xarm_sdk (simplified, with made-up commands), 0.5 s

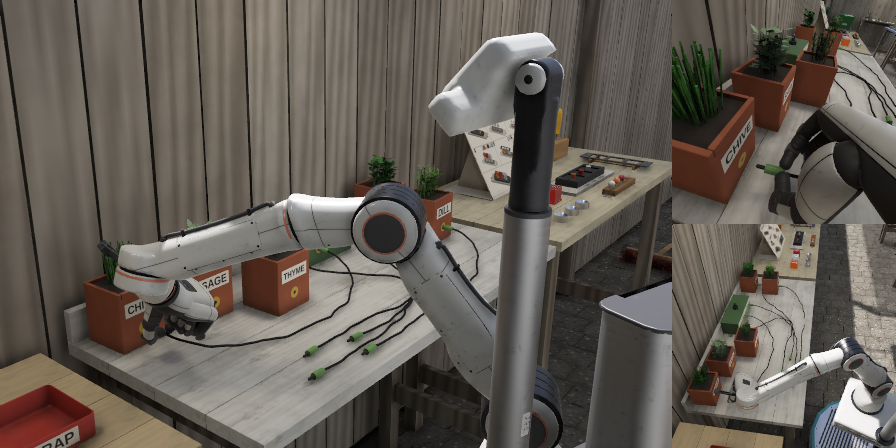R 661 351 894, 43 15 -89, 32 -95 0, 0, tips 25 51 155, 26 78 157, 9 64 89, -14 61 79, -32 59 72. Base. Camera -609 769 1573, 80 -51 -33, -54 -84 0
arm.set_servo_cartesian([661.3, 350.7, 894.5, 179.9, -27.1, 18.9])
arm.set_gripper_position(0)
arm.move_thumb(24.7, 51.2, 154.8)
arm.move_index(26.4, 78.2, 157.2)
arm.move_middle(9.3, 64.2, 88.9)
arm.move_ring(-14.1, 61.4, 79.4)
arm.move_little(-31.7, 59.2, 72.3)
base.move(0.0, 0.0, 0.0)

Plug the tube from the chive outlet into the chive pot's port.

arm.set_servo_cartesian([667.7, 349.5, 891.8, 180.2, -26.1, 18.6])
arm.move_thumb(26.8, 56.7, 152.3)
arm.move_index(26.8, 73.6, 154.7)
arm.move_middle(9.3, 64.2, 88.8)
arm.move_ring(-14.2, 61.7, 79.2)
arm.move_little(-30.9, 59.2, 72.7)
base.move(0.0, -0.1, 0.0)
